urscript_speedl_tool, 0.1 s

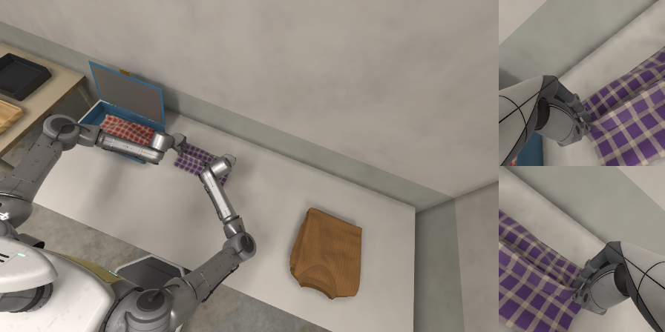R 22 1118 572, -3 100 -5, 36 6 93, 0, tips 18 45 132, 24 61 135, 6 61 135, -11 56 132. L -215 1118 668, -3 100 -5, -36 -6 -93, 0, tips 18 -48 132, 26 -60 136, 7 -59 135, -11 -54 132. Base. Camera 1982, 12 87 47, 99 -14 0

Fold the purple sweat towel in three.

speedl(in_tool([0.003, 0.020, 0.022, 0.00, 0.00, 0.00]), a=5) # right
rq_move(254) # right
set_thumb([0.000, 0.000, 0.000]) # right
set_index([0.000, 0.000, 0.000]) # right
set_middle([0.000, 0.000, 0.000]) # right
set_ring([0.000, 0.000, 0.000]) # right
speedl(in_tool([-0.005, -0.017, 0.025, 0.00, 0.00, 0.00]), a=5) # left
rq_move(254) # left
set_thumb([0.000, 0.000, 0.000]) # left
set_index([0.000, 0.000, 0.000]) # left
set_middle([0.000, 0.000, 0.000]) # left
set_ring([0.000, 0.000, 0.000]) # left
set_base([0.000, 0.000, 0.00])
